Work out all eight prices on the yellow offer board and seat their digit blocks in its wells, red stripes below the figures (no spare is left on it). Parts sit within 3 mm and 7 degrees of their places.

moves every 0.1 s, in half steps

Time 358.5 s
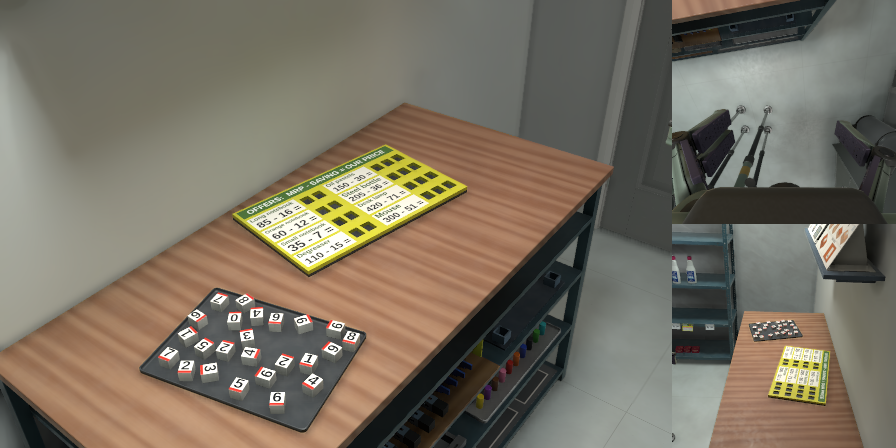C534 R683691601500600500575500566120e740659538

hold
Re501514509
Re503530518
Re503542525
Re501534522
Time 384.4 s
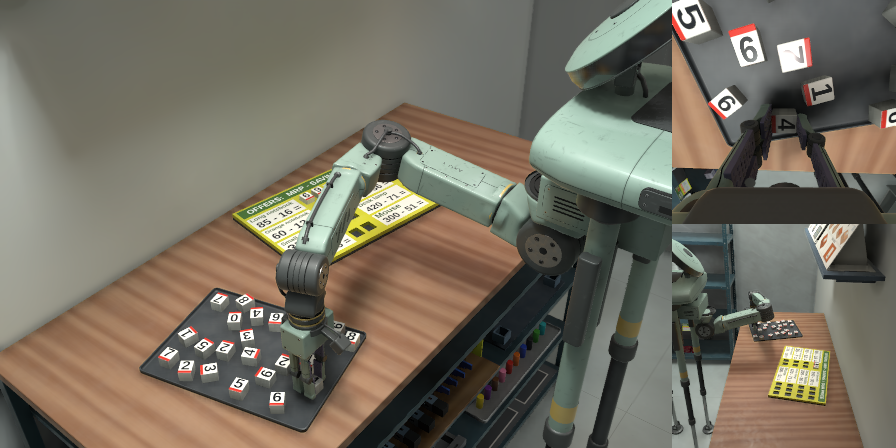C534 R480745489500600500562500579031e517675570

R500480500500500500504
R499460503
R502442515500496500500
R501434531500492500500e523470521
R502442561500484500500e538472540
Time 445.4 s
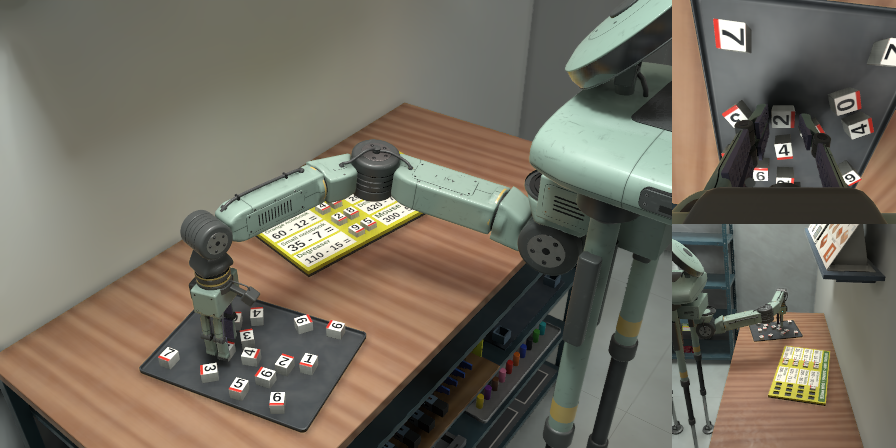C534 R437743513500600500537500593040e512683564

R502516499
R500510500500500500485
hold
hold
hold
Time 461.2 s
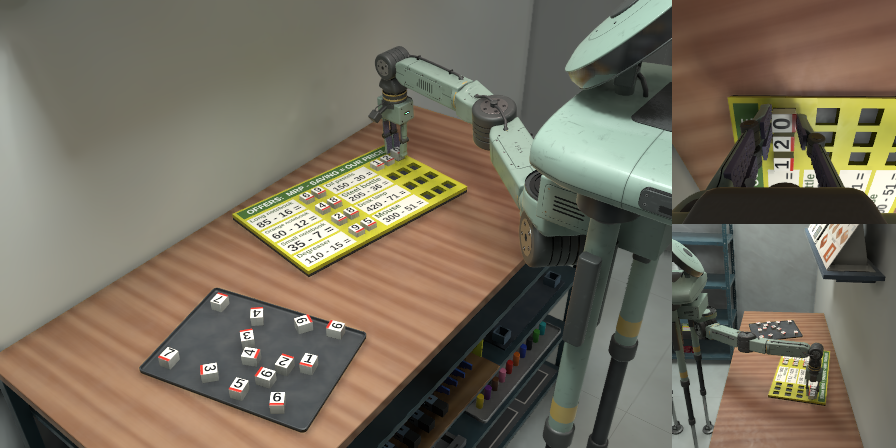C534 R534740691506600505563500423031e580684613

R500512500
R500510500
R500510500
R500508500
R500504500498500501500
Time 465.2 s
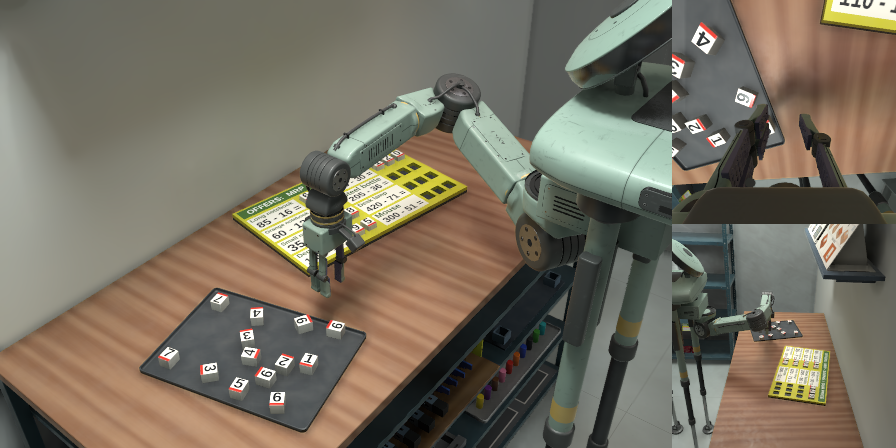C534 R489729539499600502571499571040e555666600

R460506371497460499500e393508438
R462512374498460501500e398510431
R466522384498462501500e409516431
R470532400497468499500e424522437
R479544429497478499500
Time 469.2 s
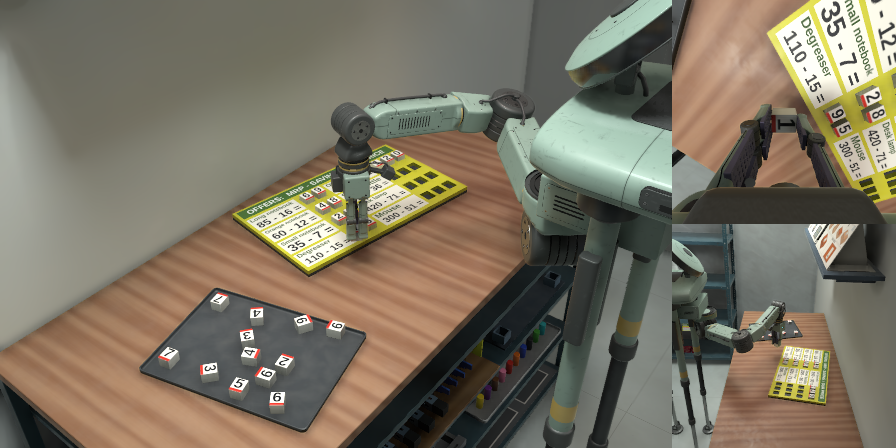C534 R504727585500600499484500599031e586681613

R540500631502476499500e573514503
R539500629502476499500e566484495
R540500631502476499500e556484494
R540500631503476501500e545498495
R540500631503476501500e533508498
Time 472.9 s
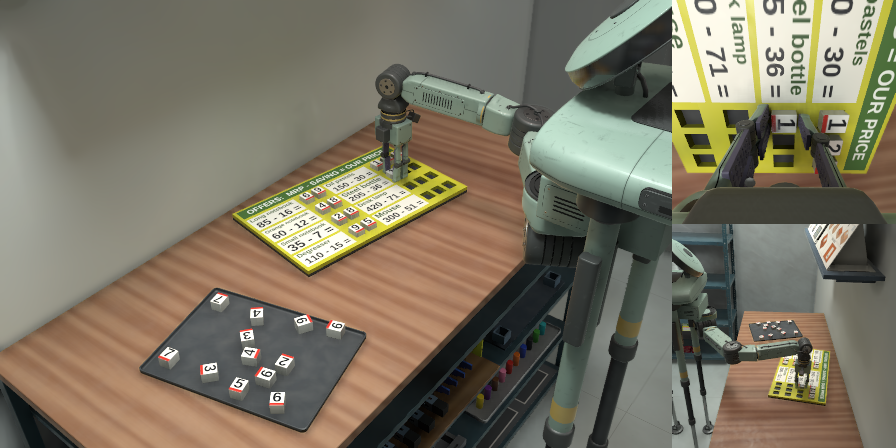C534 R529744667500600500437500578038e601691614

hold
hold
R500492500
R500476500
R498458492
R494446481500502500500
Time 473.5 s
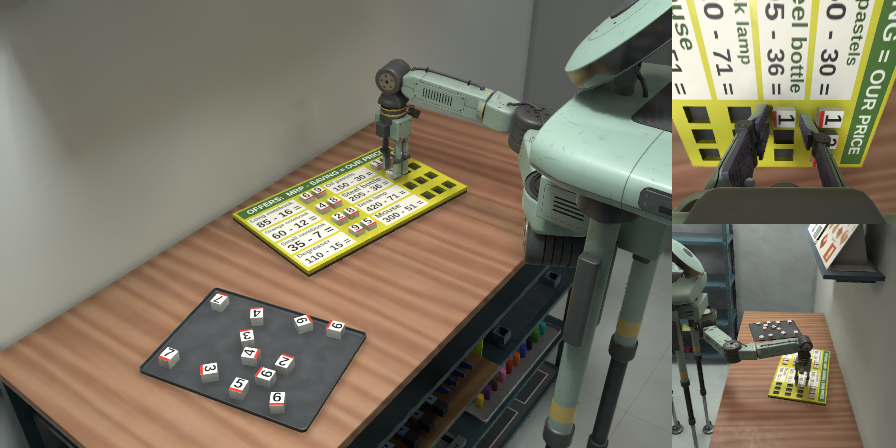C534 R529739667500600500437500578040e601689613

R486448458500504500500e505468497
R475458429500508500500e511470496
R467470404500512500500
R459482385500514500500
R455492374498514501500e506496499
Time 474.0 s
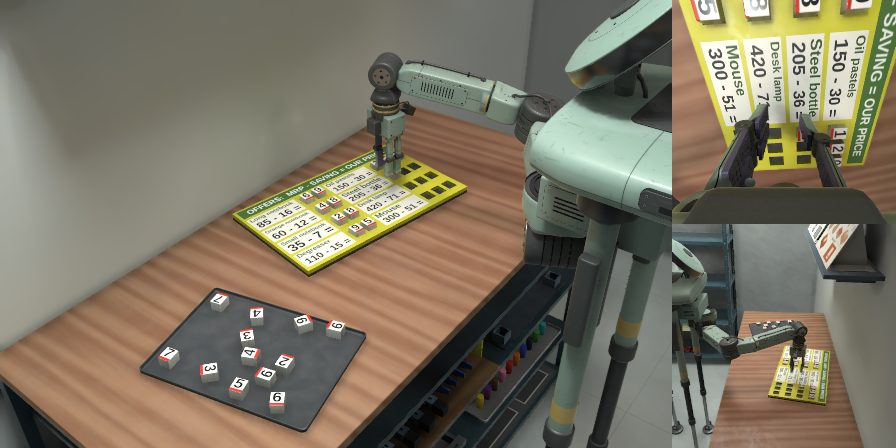C534 R522729647500600501444499583040e604684612

R454498368497514499500e496494500
R457498373497514499500e485494502
R453500370498514501500e476494502
R453502370498514501500e463494502
R455502369497514499500e455490502
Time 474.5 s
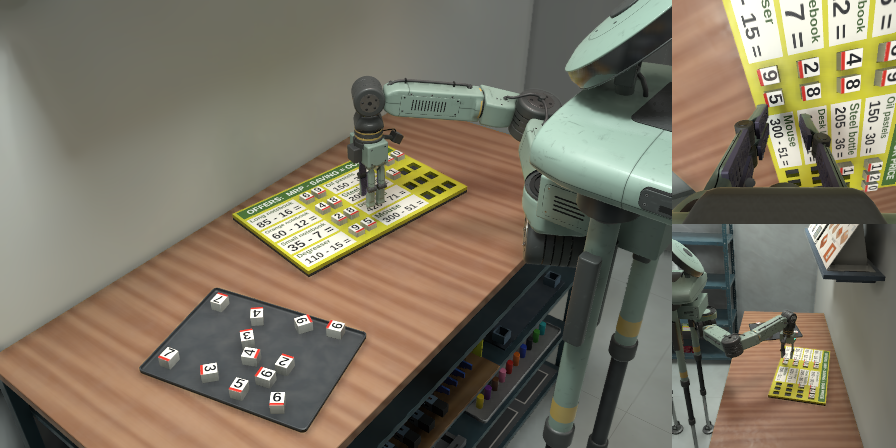C534 R511729613500600501454499589040e600682613

R453500370497514499500e444490501
R454500372498514501500e437486498
R453500370498514501500e429484496
R456500371498514501500e422482491
R455500369498514501500e414480486
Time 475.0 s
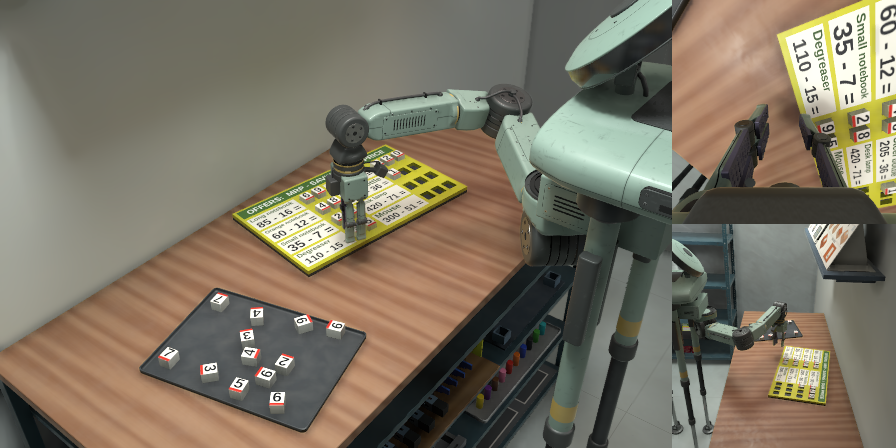C534 R499728580500600501466499594040e582677612

R455502374498514501500e409484480
R455500374498514501500e403486474
R455500374498514501500e401482466
R457500373498514501500e398482456
R455500374498514501500e397482447
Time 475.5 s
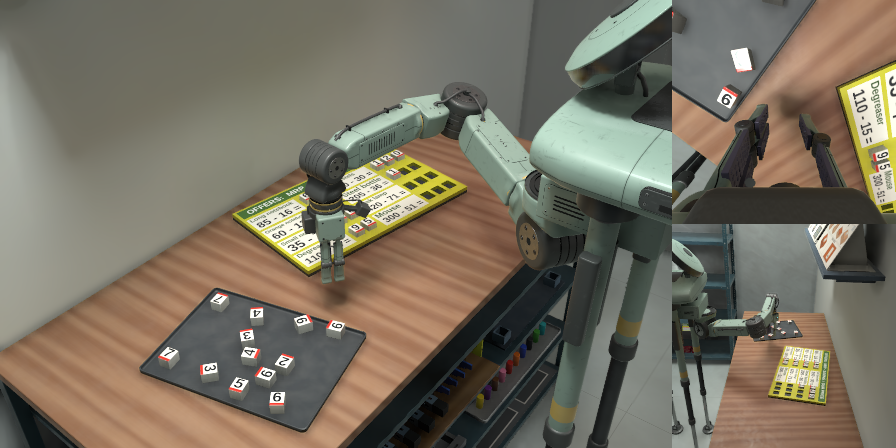C534 R487729546500600501479499598040e557672604

R454500372498514501500e397484438
R456500376500512500500e402486431
R456500371498512501500e404488421
R456500371498514501500e410492415
R455502374498514501500e415496408
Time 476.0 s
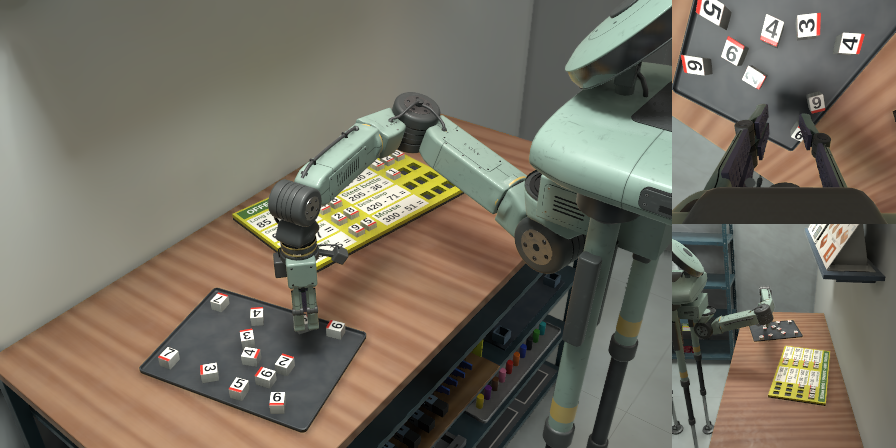C534 R477729515500600500489500599040e530668584

R456508376498514501500e422502404
R457516382499514503500e432506405
R461528393499512503500e442514411
R470538416498508501500e456522428
R480546447498506501500e472522454
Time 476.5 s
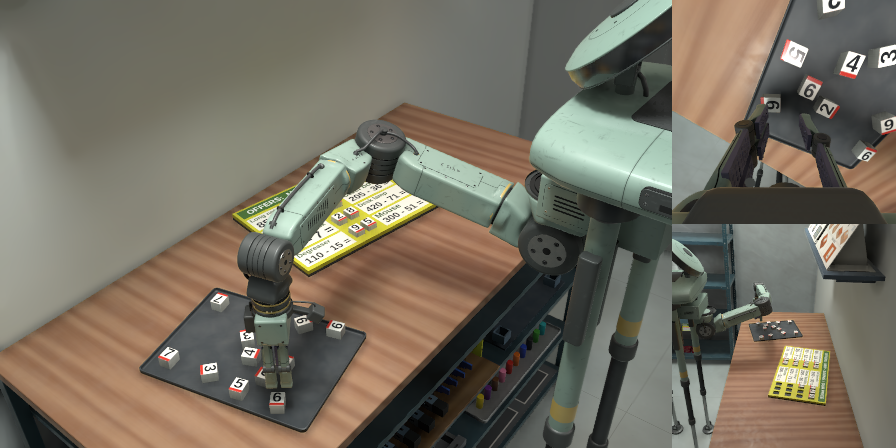C534 R466733484500600500501500600040e513671559

R490538474e486518478
R495520491e494512494
hold
hold
hold
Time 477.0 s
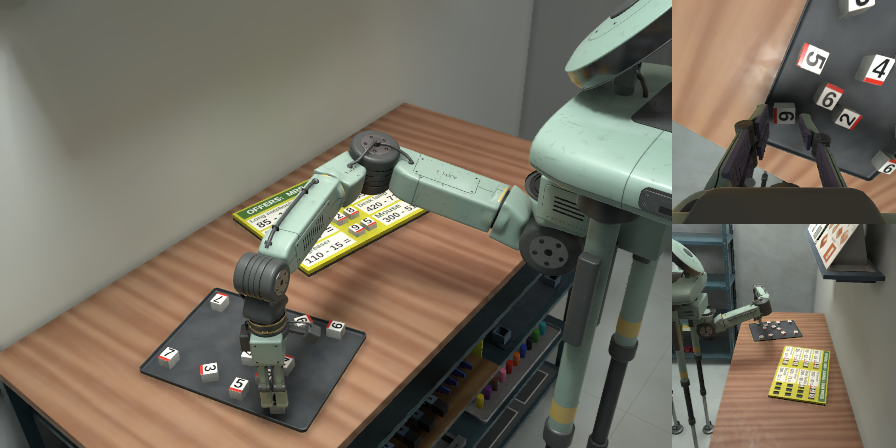C534 R464739479500600500504500600040e511673557

R500510500
R500520500
R500526500
R500524500
R500518500
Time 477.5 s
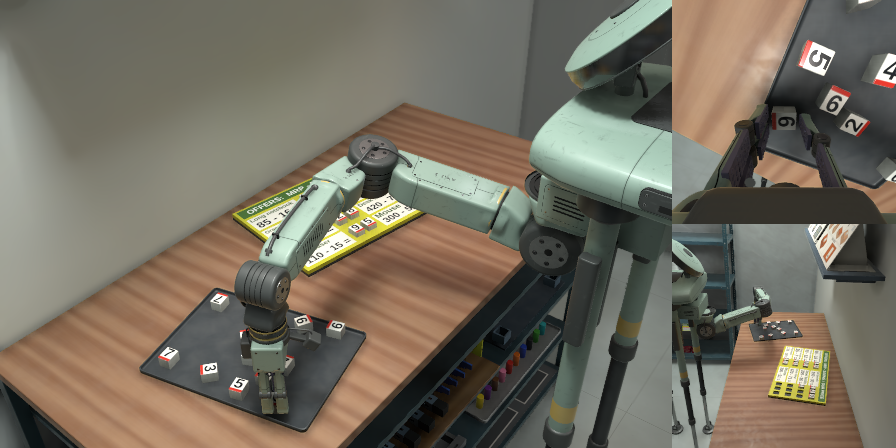C534 R464744479500600500504500600040e510676557

R500510500500500500485
hold
hold
hold
hold
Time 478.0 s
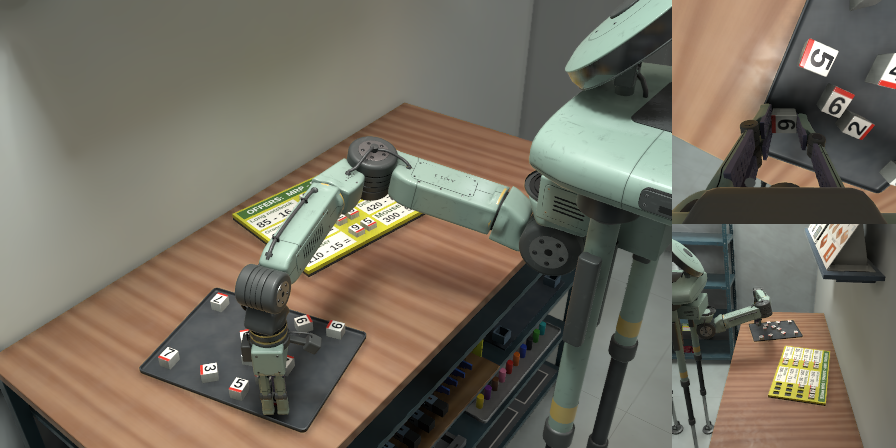C534 R464745479500600500504500600031e510677557

hold
R500498500500500500493
R500480500500500500504
R502460503
R505442513e512466509
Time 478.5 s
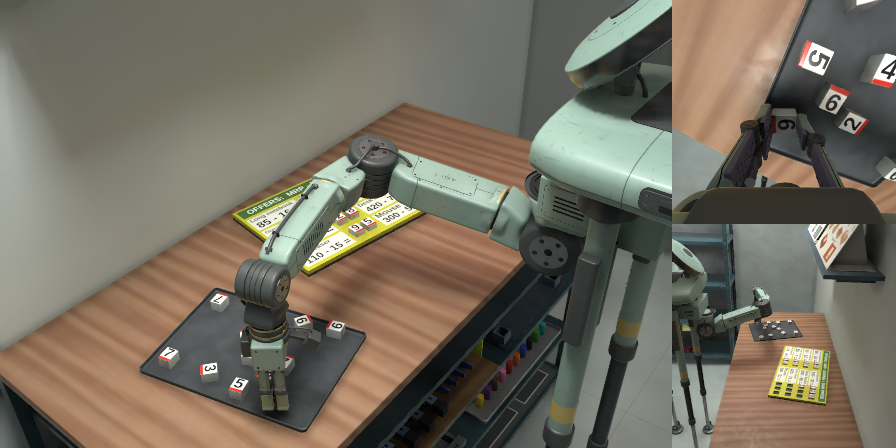C534 R464741479500600500504500600031e510675557

R510434531500496500500e522458522
R521442559500494500500
R532458587502490499500
R540474610502488499500
R547484625502488499500e575494602
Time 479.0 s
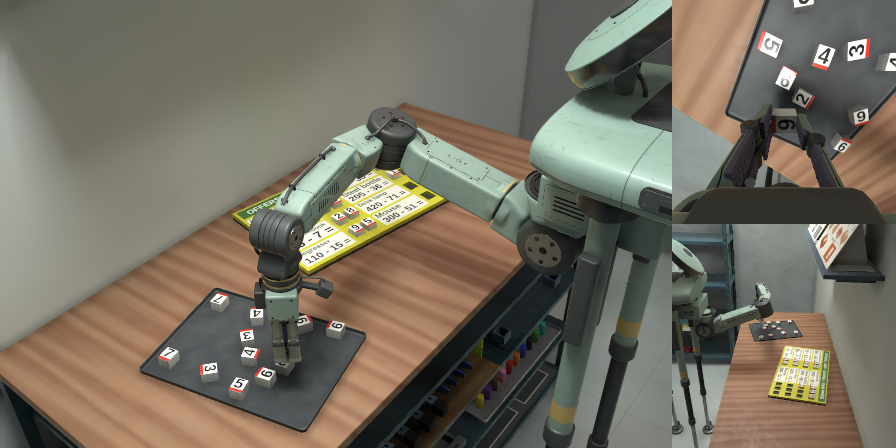C534 R470729494499600500498500600031e521668573

R549492630499488498500e586498601
R549498633501486497500e593506597
R548502631501486497500e596510586
R549502633502486499500e604512580
R551500634502486499500e609516572
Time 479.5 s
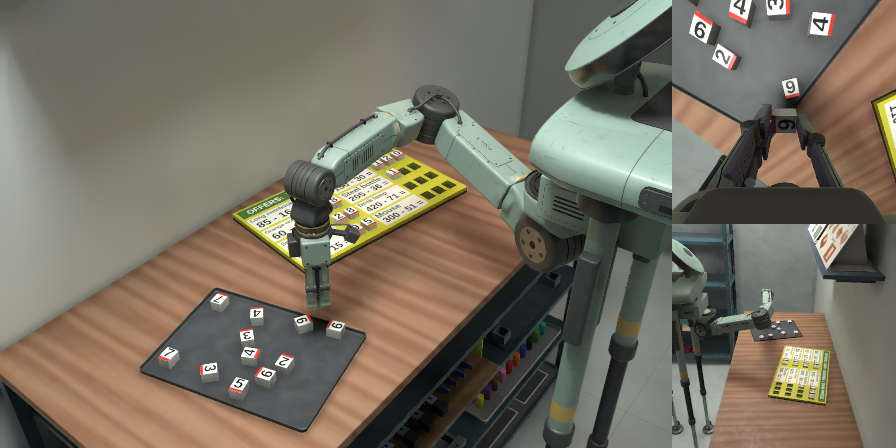C534 R482727528499600500486500599031e546669597

R550500632501486497500e609518561
R548502631501486497500e608522550
R549502633502486499500e610522542
R549500630500486500500e604522531
R548500631500486500500e600526524
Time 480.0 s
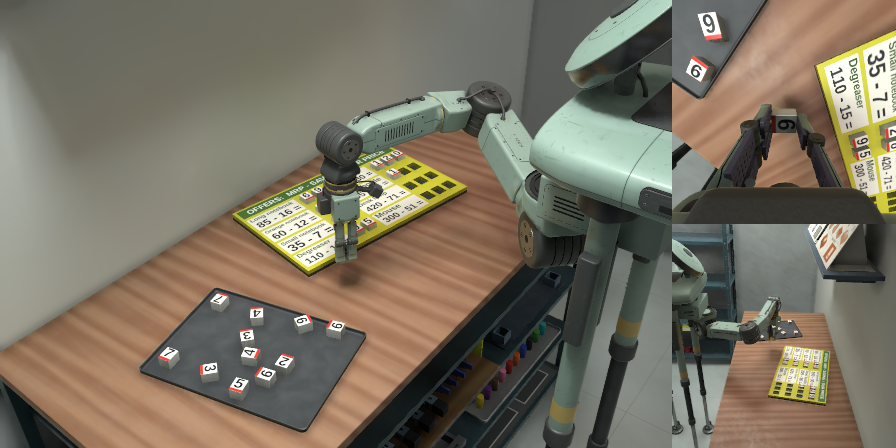C534 R497727566500600500472500596031e576675610

R548502631502486499500e594524517
R549502633502486499500e587518509
R549500633502486499500e578520505
R548500631502486499500e569516501
R547500630502486499500e556516499
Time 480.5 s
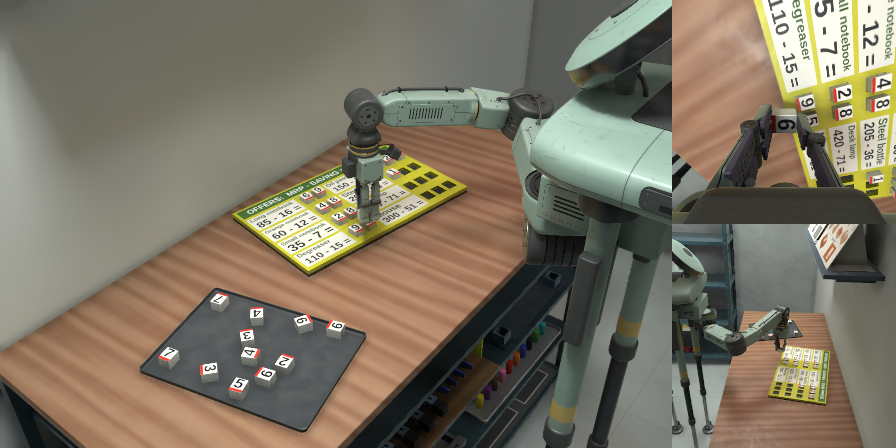C534 R510727601500600499460500591031e598681613

R548500629502486499500e551514497
R548500631502486499500e539512497
R548502631502488499500e528504496
R547502634503488501500e523504496
R548500636503486501500e511502499
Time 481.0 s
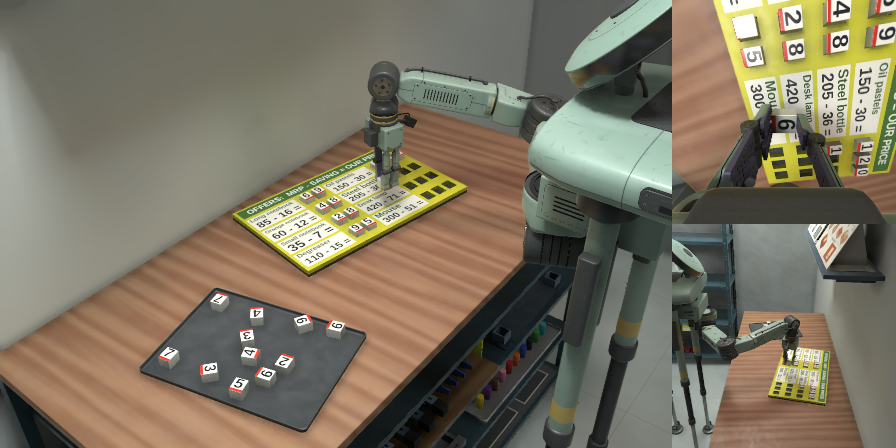C534 R523727635500600499449501586031e608684612

R549504633503486501500e497500502
R547512630502486499500e488504502
R542524621502488499500e480512504
R535532604503490501500e476514506
R524542576504492500500e481514503
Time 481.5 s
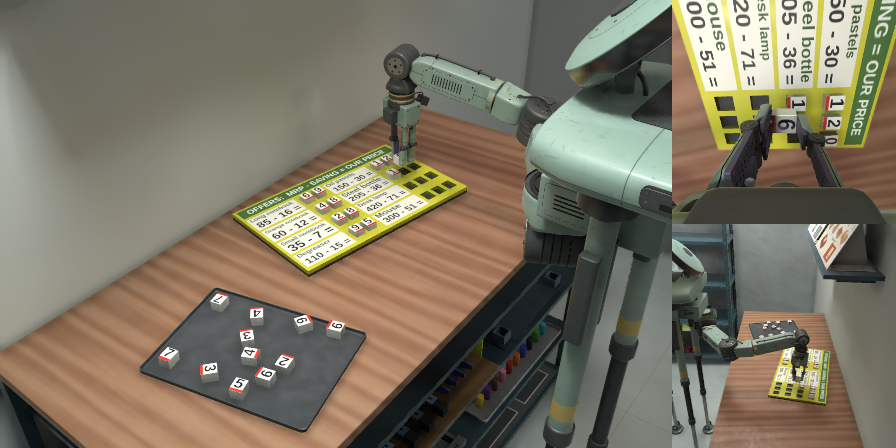C534 R534730664500600498440501580031e605686613

R515544547504494500500
R503530521
hold
hold
hold
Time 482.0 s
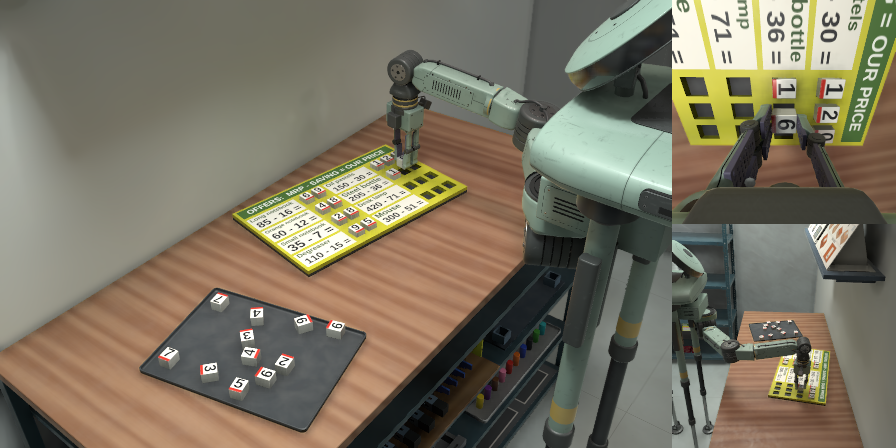C534 R537737673500600500437500578031e603689613

hold
R500504500
R500510500
R500512500499500498500
R498512501
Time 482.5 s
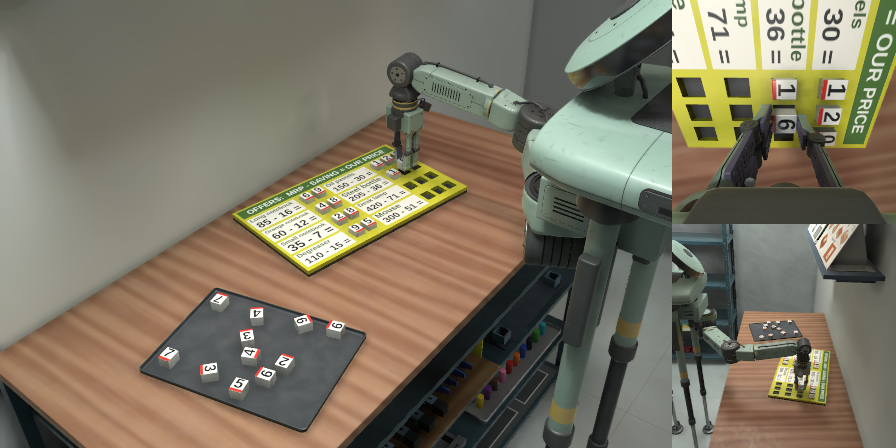C534 R537739673500600500437500578031e603689613

R497510499
R500510500
R500510500
R500510500
R500508500
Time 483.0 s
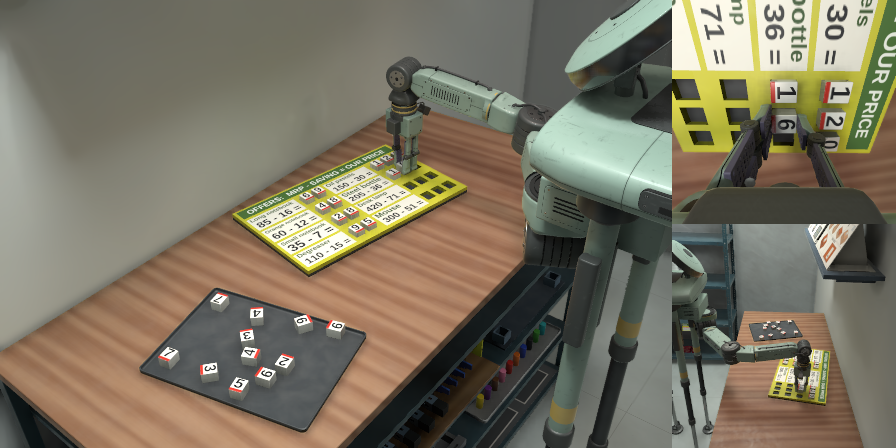C534 R537742673501600500437500578031e603691613

R500508500
R500510500
R500508500
R500504500
hold
hold
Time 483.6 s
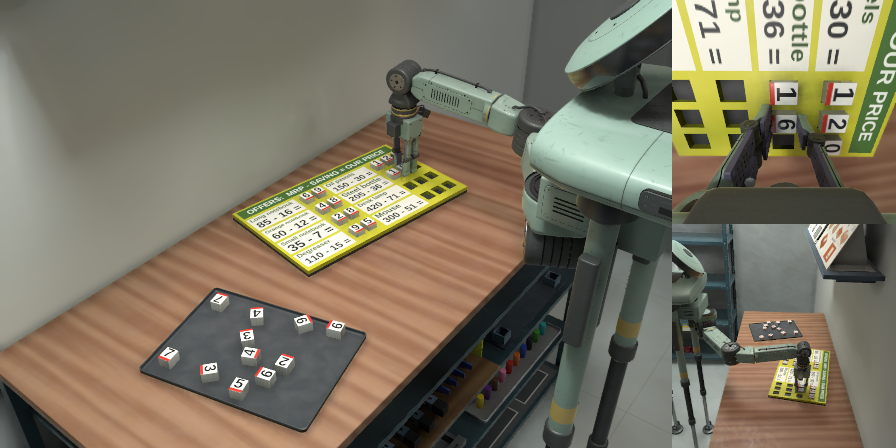C534 R537744673501600500437500578031e603692613

R500500500500500500510
R500500500500500500509
hold
hold
hold
hold
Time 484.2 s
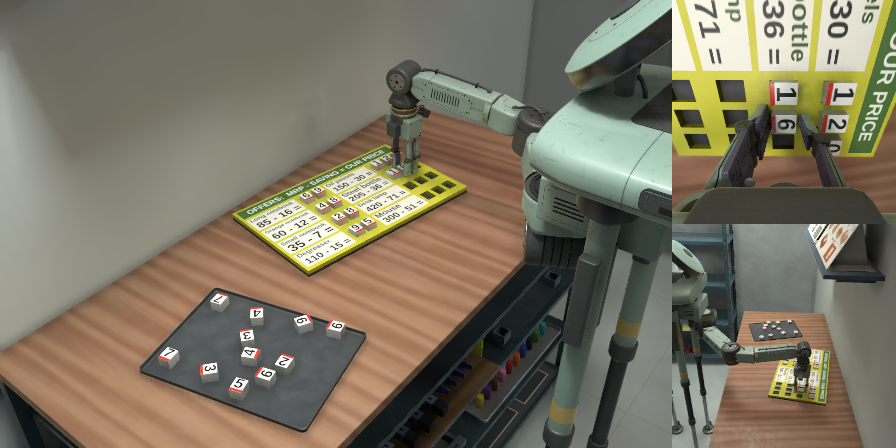C534 R537744673501600500437500578040e603692613

R500492500
R500476500
R496458493
R492446482e503468496
R481446458500496500500
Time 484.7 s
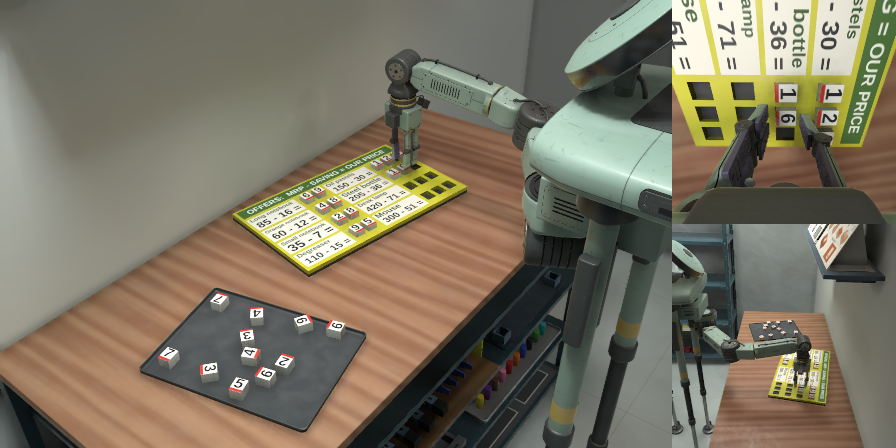C534 R535734670501600500437500578040e603688613

R471458431500494500500
R459472410498494501500
R452482392498492501500e511490499
R447490380498490501500e504492500
R446496377500490500500e494496501
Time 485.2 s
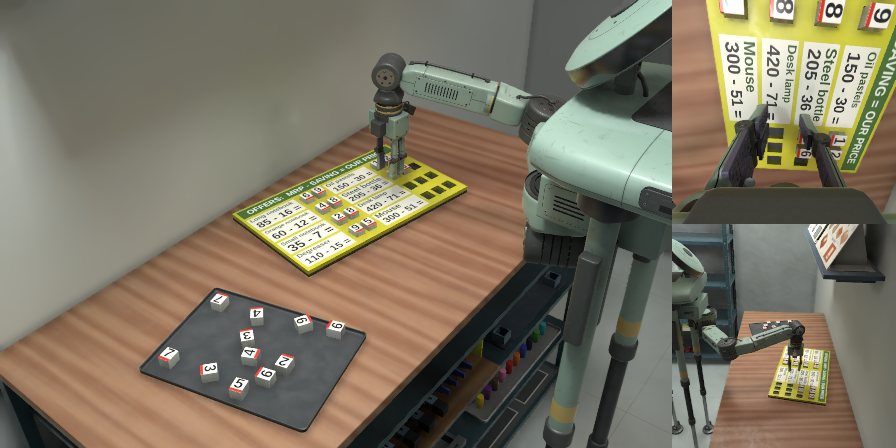C534 R524728644500600501431499573040e607685612

R447502379497492499500e483500503
R447502379497492499500
R446500377498490501500
R447500379498490501500e459500504
R445502380497492499500e449492503
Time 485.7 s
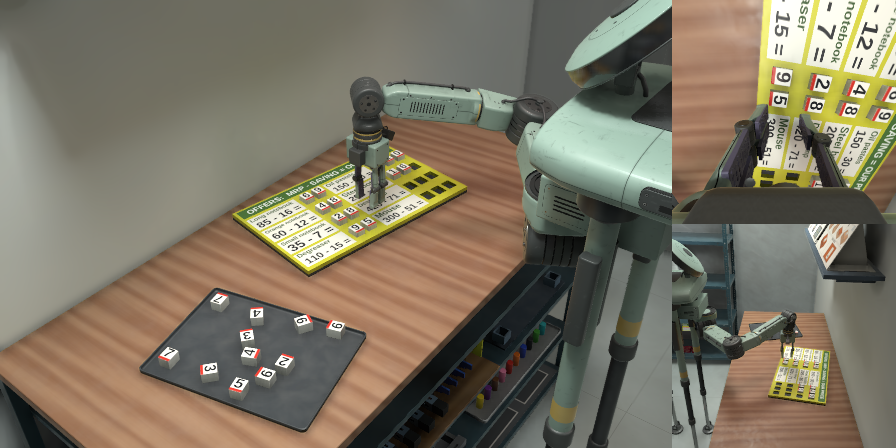C534 R510728612500600501425500567040e600685613

R447502379497492499500e439492502
R446500377498490501500e431492499
R447500379498490501500e425492496
R446500377498490501500e416492492
R446502381498492501500e413492487
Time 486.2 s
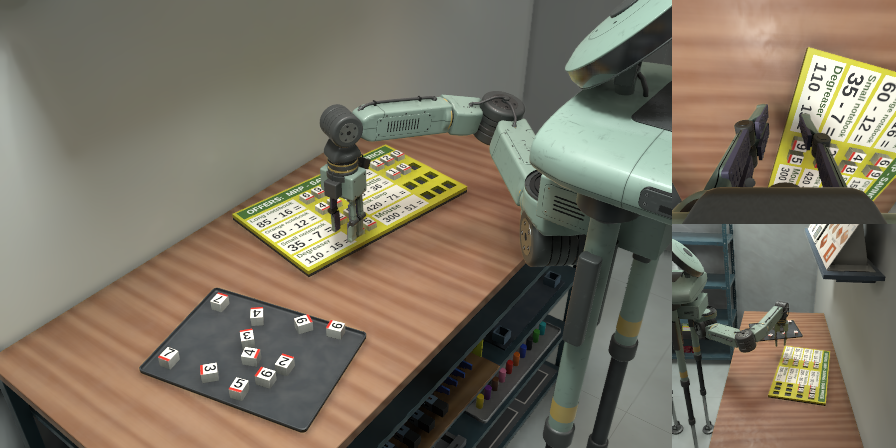C534 R496728580500600500420500560040e581682613

R444500378498490501500e404488480
R447500380500490500500e403490474
R446498377500490500500e396488464
R447500379498492501500e399490458
R447500379498492501500e399490451
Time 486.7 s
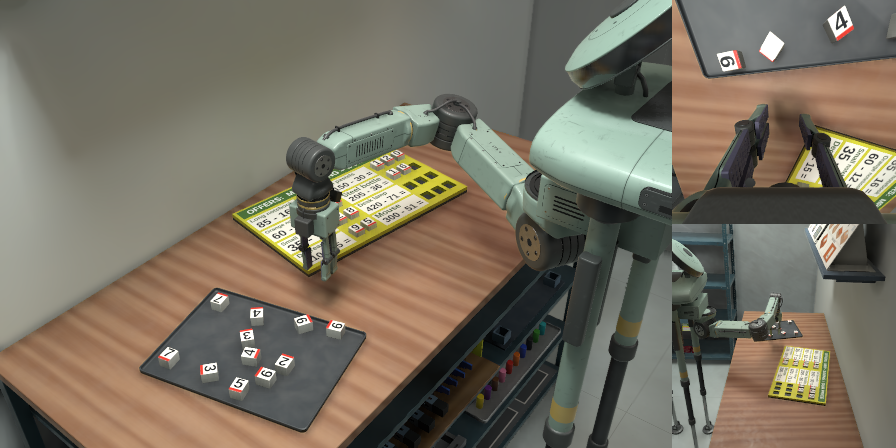C534 R481729548500600500415500553040e555678604

R448500382498492501500e402492442
R446500381498490501500e404492434
R445500380498490501500e406494426
R446504377501490502500e409498418
R448508382501492502500e416504414
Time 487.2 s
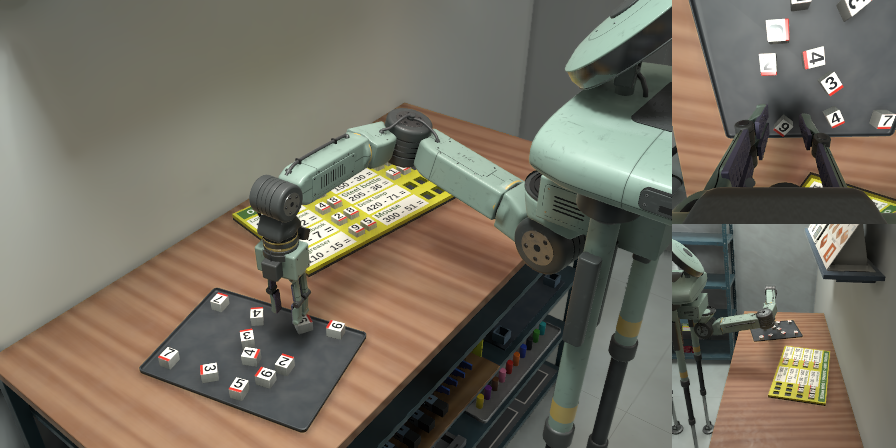C534 R467729516501600501411500546040e529677586

R450516386498492501500e425508414
R454528397498492501500e437514419
R464538422499494503500e456516437
R475548447499496503500
R486538476
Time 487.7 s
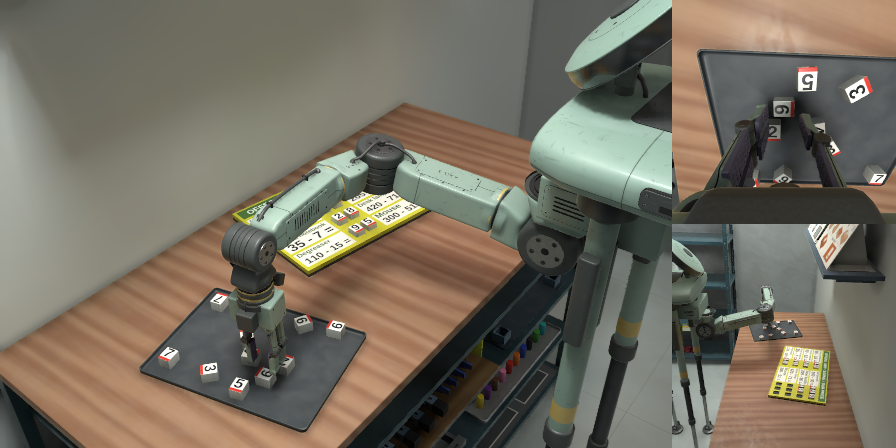C534 R458738495501600500409500541040e514680567

R494520490
R497504499
hold
hold
hold
R501510502
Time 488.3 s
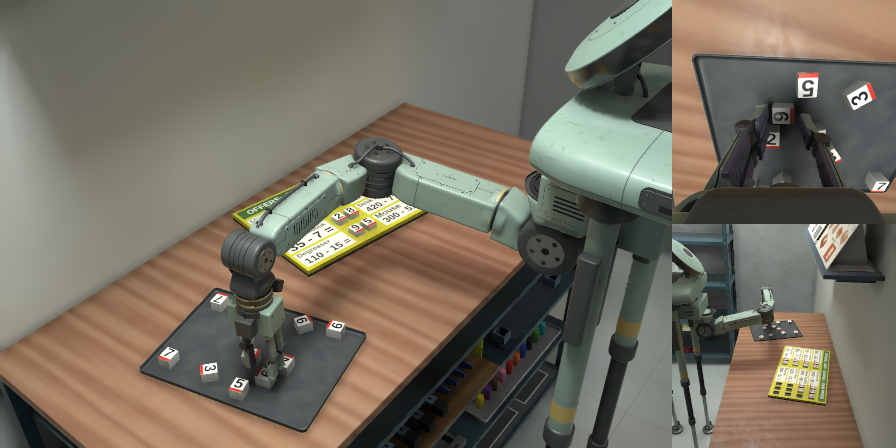C534 R458739495500600500409500541040e513682566

R503520501
R502526499
R500524500
R500516500
R500510500500500500485
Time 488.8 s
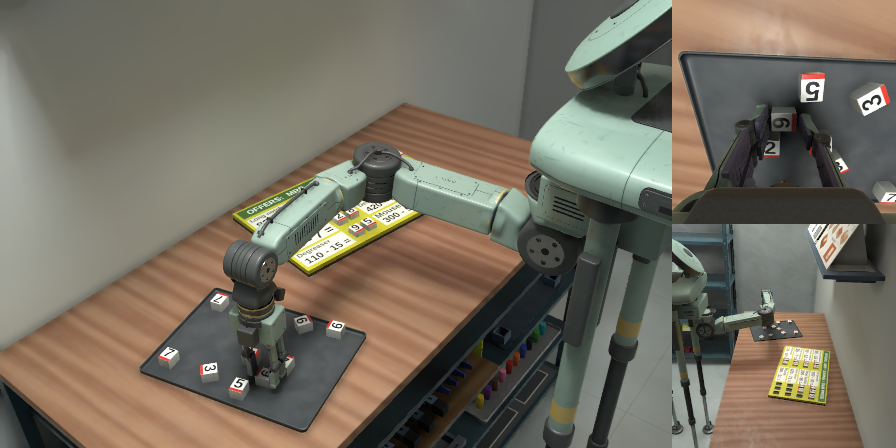C534 R458745495500600500409500541040e513685566

hold
hold
hold
hold
hold
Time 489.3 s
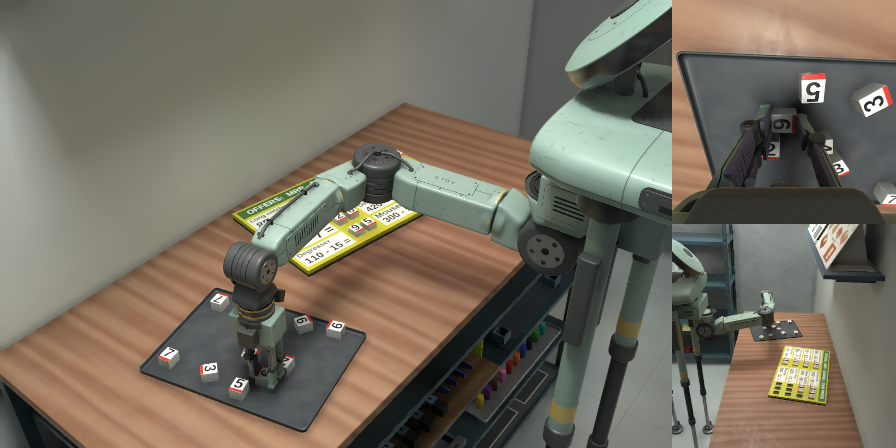C534 R458745495500600500409500541031e513685566

R500496500500500500493
R500480500500500500504
R501462502e505474502
R507442512500506500500
R514434529500516500500
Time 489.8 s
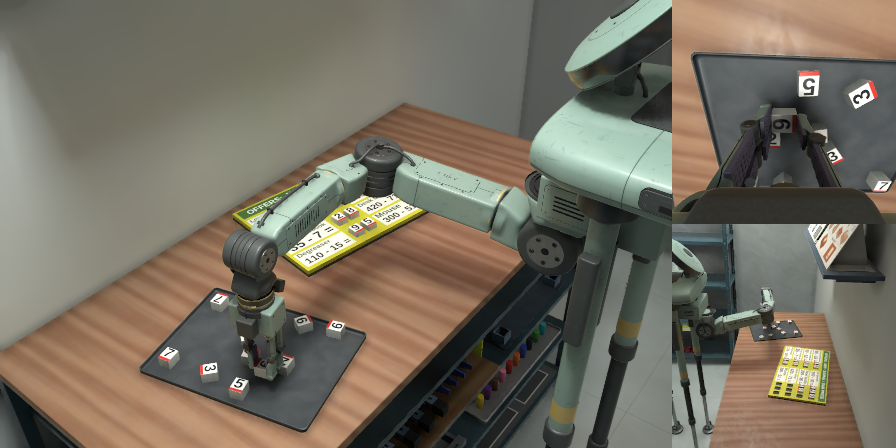C534 R458740495500600500409500542031e514681567

R527442556499532498500
R538458584501546497500e551472568
R547474606502558499500e570476585
R554484619500566500500e584478590
R557494624499570498500e595486589
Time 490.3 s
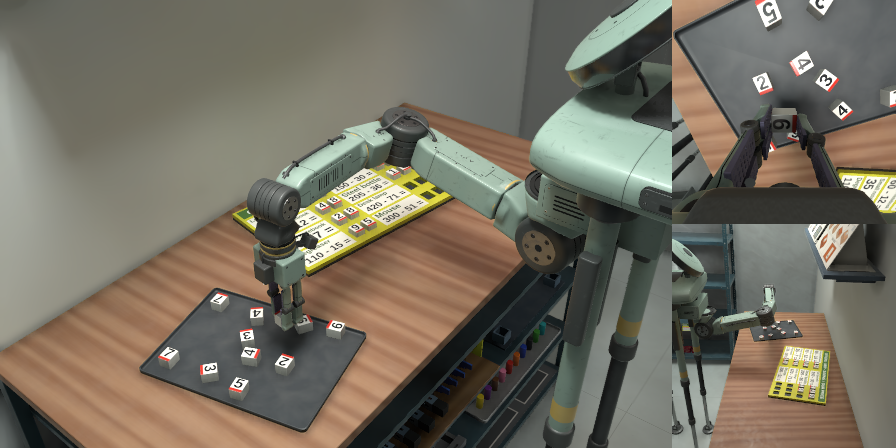C534 R467728515499600500432499573031e529674585

R558498626501570497500e599488580
R560500625501570497500e603490571
R559500627501572497500e611488564
R559500627499572498500e612492554
R557500624500570500500e612496545
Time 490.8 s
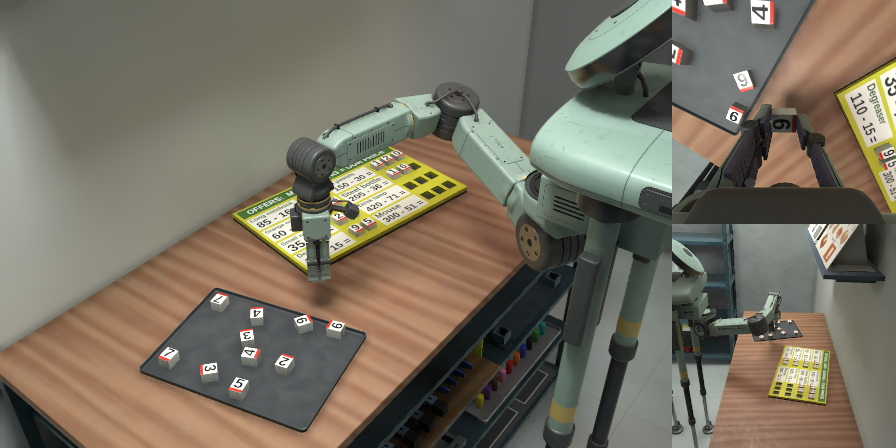C534 R484727551500600499496501600031e558671604

R557500624502570499500e611494535
R559502627502570499500e608492525
R558502626501570497500e604492518
R558500626502570499500e597494510
R556500622502570499500e589494503
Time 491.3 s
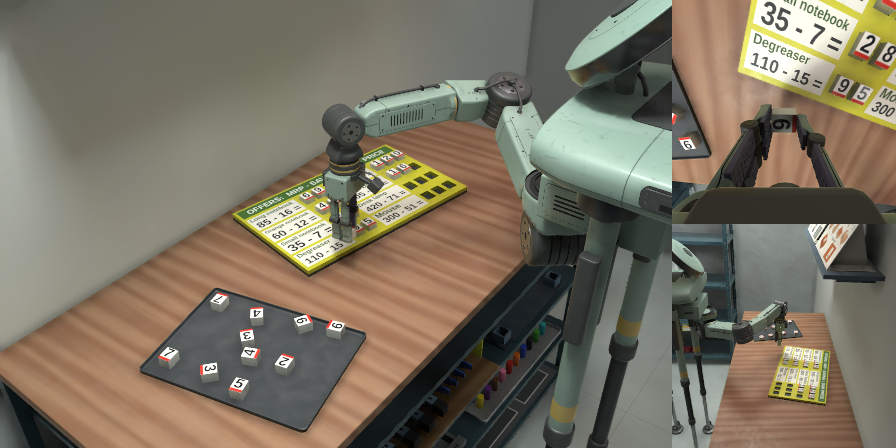C534 R500727584500600500557500582031e586670610

R557500624500570500500e581494498
R557500624500568500500e573496496
R559500627502570499500e565496494
R558500626502570499500e551496492
R557500624502570499500e544496492
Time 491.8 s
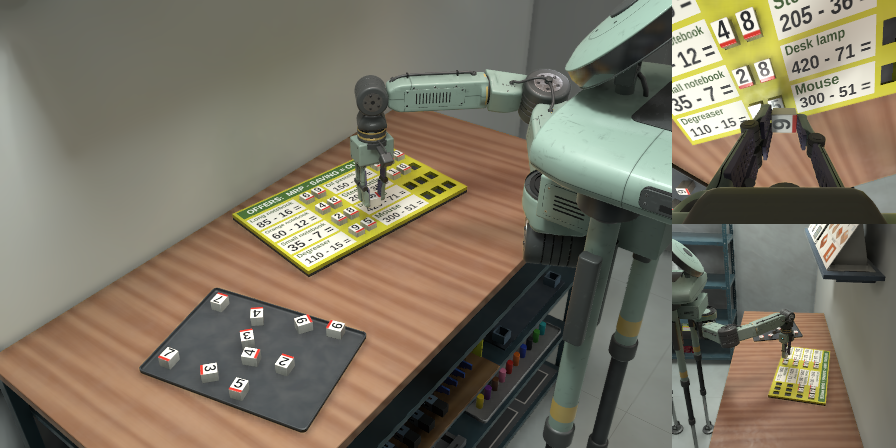C534 R515727617500600500595500532031e605669609

R558500626502570499500e535496492
R558498626502570499500e525500495
R557500624502570499500e514500497
R558500626502570499500e504504500
R557506628503570501500e495508503
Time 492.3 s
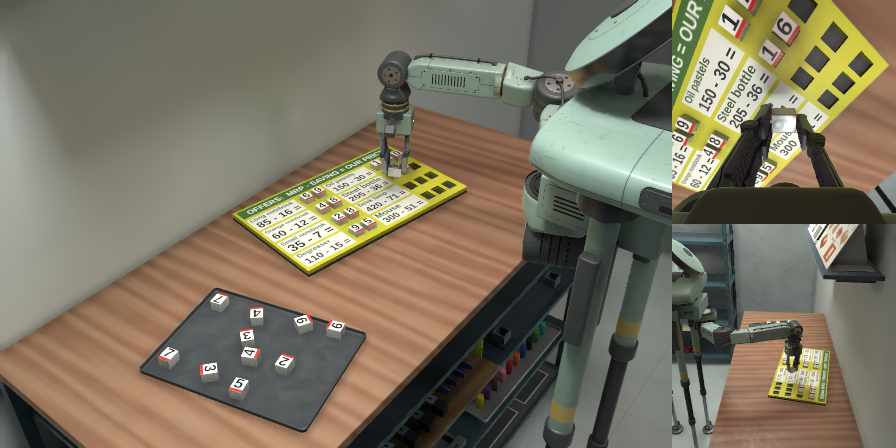C534 R529727646500600499597499475031e610670608

R555512625503568501500e484516509
R551522613502564499500e475522512
R543532595502554499500e474522510
R528542567502538499500
R517544543503524501500
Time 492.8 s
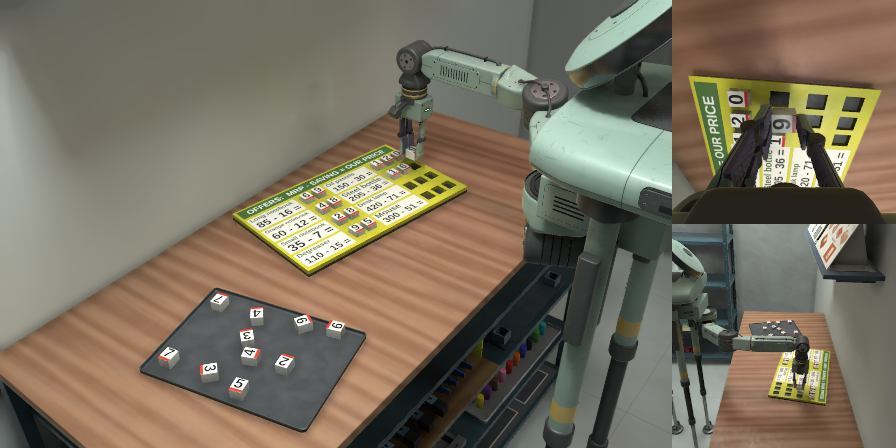C534 R543733677500600499566499425031e605675611

R504530520502510499500
hold
hold
hold
R499502498
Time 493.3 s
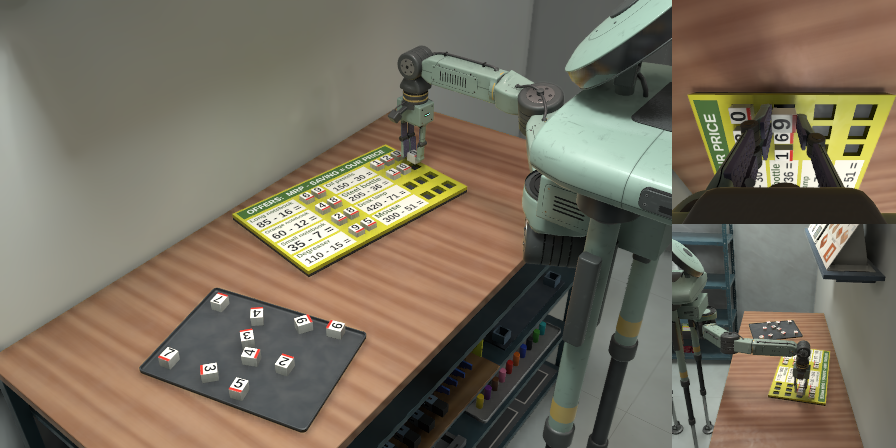C534 R544737679500600500563500422031e604678612

R499506498501500502500
R499510498
R499510498
R497510499
R500510500
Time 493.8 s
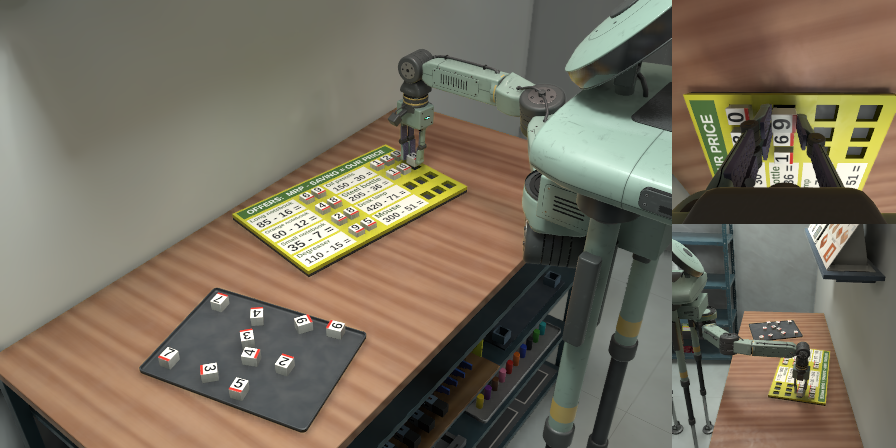C534 R544739679500600500563500422031e605679612

R500510500
R500510500
R500510500
R500510500
R500510500
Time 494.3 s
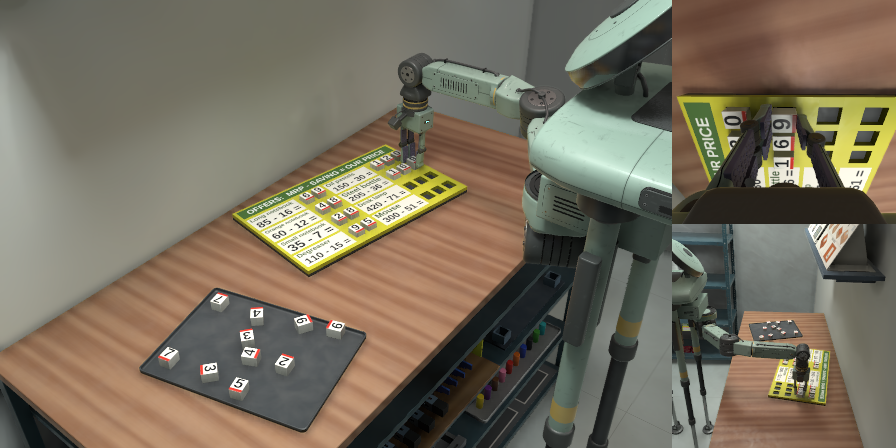C534 R544742679500600500563500422031e605680612

R500510500
R500508500
hold
R500502500
hold
hold
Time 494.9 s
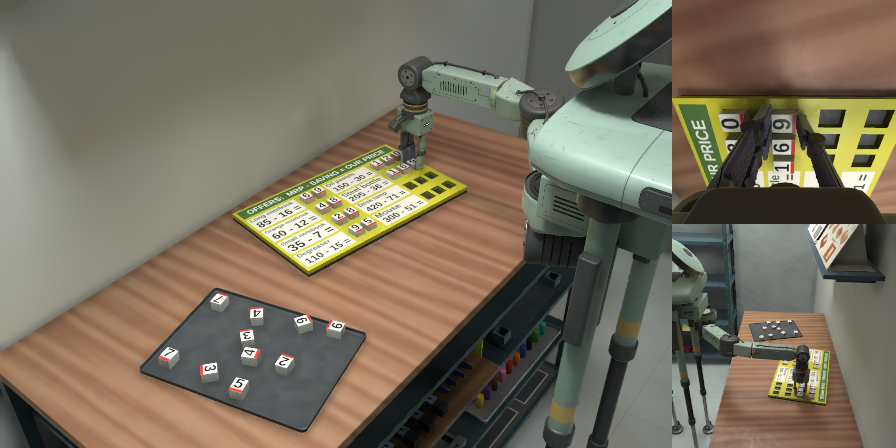C534 R544744679500600500563500422031e605681612

R500500500500500500510
R500500500500500500509
hold
R500500500
R500492500
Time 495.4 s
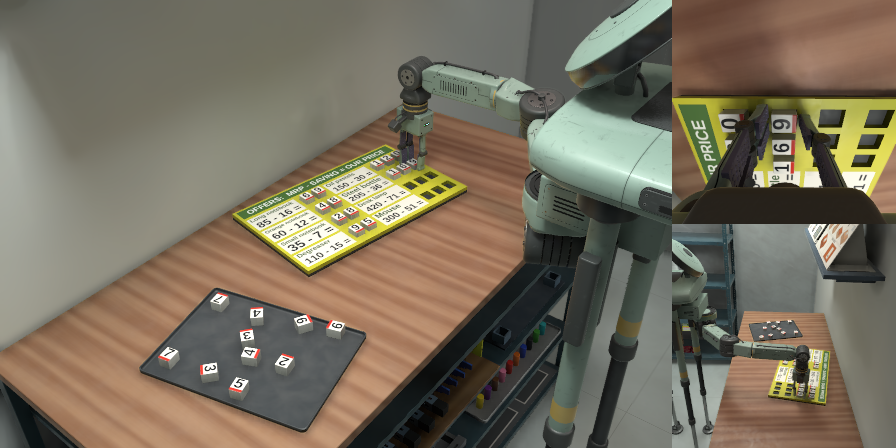C534 R544744679500600500563500422040e605681612

R500476500
R496458493500498500500
R489446483500496500500e499466494
R477448462500494500500e506460490
R461456437500490500500
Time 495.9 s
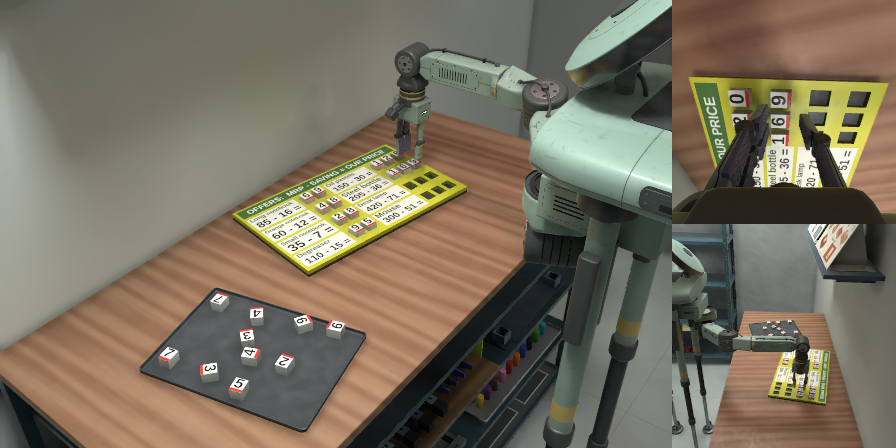C534 R540732673500600500566501424040e605675611

R445470414500486500500
R435482399500482500500e505476493
R428490387500480500500e499478494
R430496386497480499500e489484497
R427500385497480499500e479488500
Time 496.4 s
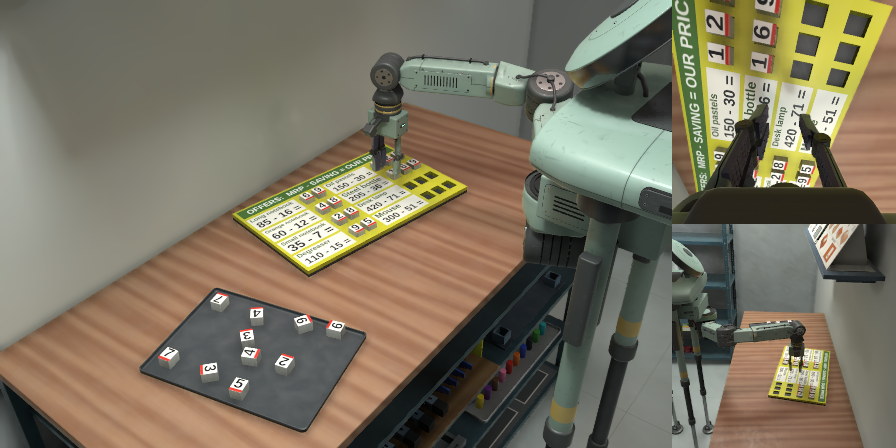C534 R523728646500600501577500436040e606669609

R429502388498482501500e469488501
R427502385498480501500e464490502
R431500387498480501500e457492501
R427498385498480501500e446496502
R427500385498482501500e439520509
